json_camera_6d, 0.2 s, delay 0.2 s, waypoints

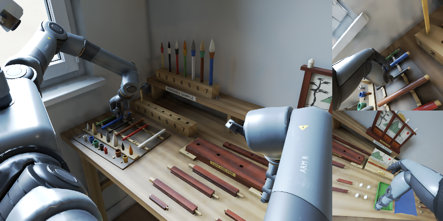R 260 164 597, 5 87 49, 87 -28 41, 96, tips 17 -13 122, 29 106 123, 6 107 125, -18 107 121. L -205 23 1286, 4 89 46, 76 27 -59, 17, tips 17 -30 124, 25 -64 125, 6 -64 124, -13 -40 66. Base. Camera 711, -5 -87 -49
{"right": {"position": [0.260, 0.164, 0.597], "rotation": [-0.495, -0.408, 0.767, 0.868, -0.279, 0.411], "gripper": 0.096, "thumb": [0.017, -0.013, 0.122], "index": [0.029, 0.106, 0.123], "middle": [0.006, 0.107, 0.125], "ring": [-0.018, 0.107, 0.121]}, "left": {"position": [-0.205, 0.023, 1.286], "rotation": [0.649, -0.370, 0.665, 0.760, 0.274, -0.590], "gripper": 0.017, "thumb": [0.017, -0.030, 0.124], "index": [0.025, -0.064, 0.125], "middle": [0.006, -0.064, 0.124], "ring": [-0.013, -0.040, 0.066]}, "base": [0.000, 0.000, 0.000]}

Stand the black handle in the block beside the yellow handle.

{"right": {"position": [0.260, 0.164, 0.597], "rotation": [-0.495, -0.408, 0.767, 0.868, -0.280, 0.411], "gripper": 0.096, "thumb": [0.017, -0.013, 0.122], "index": [0.029, 0.106, 0.124], "middle": [0.006, 0.107, 0.125], "ring": [-0.018, 0.107, 0.121]}, "left": {"position": [-0.206, 0.026, 1.283], "rotation": [0.657, -0.330, 0.678, 0.754, 0.263, -0.602], "gripper": 0.017, "thumb": [0.017, -0.030, 0.124], "index": [0.025, -0.064, 0.125], "middle": [0.006, -0.064, 0.124], "ring": [-0.013, -0.041, 0.066]}, "base": [0.000, 0.000, 0.000]}
